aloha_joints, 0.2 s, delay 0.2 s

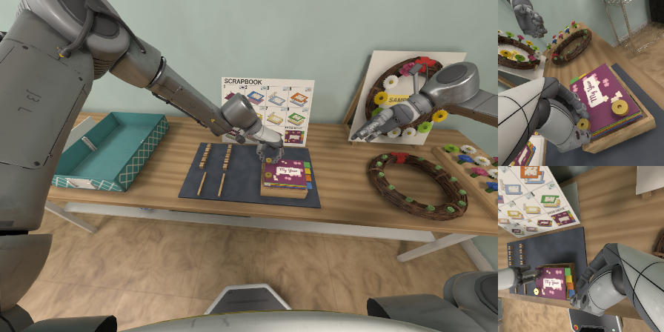R joints 49 87 -54 81 -45 79 -134, 544 -375 235, -38 86 -35, 57 -8 -82, 5, tips 16 35 135, 17 66 135, 7 47 80, -11 44 71. L joints 112 27 -132 93 19 18 81, 580 -105 101, 1 0 -100, 3 100 0, 16, tips 16 -34 134, 26 -65 135, 7 -67 135, -11 -45 61. Torso joints 672. Base. Head -3 48. Camera 134 -6 568, 67 -3 -75, -5 -100 0
[1.950, 0.465, -2.297, 1.627, 0.329, 0.322, 1.406, 0.16, 0.016, -0.034, 0.134, 0.026, -0.065, 0.135, 0.007, -0.067, 0.135, -0.011, -0.045, 0.061, 0.855, 1.526, -0.944, 1.420, -0.790, 1.371, -2.332, 0.05, 0.016, 0.035, 0.135, 0.017, 0.066, 0.135, 0.007, 0.047, 0.080, -0.011, 0.044, 0.071, 0.672, 0.000, 0.000, 0.000, -0.052, 0.838]

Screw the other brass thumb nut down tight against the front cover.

[1.814, 0.280, -2.219, 1.050, -0.062, 1.174, 1.054, 0.01, 0.017, -0.053, 0.128, 0.024, -0.056, 0.132, 0.006, -0.058, 0.132, -0.011, -0.047, 0.060, 0.853, 1.526, -0.943, 1.421, -0.789, 1.370, -2.334, 0.05, 0.016, 0.035, 0.135, 0.017, 0.066, 0.135, 0.007, 0.047, 0.080, -0.011, 0.044, 0.071, 0.672, 0.000, 0.000, 0.000, -0.052, 0.837]
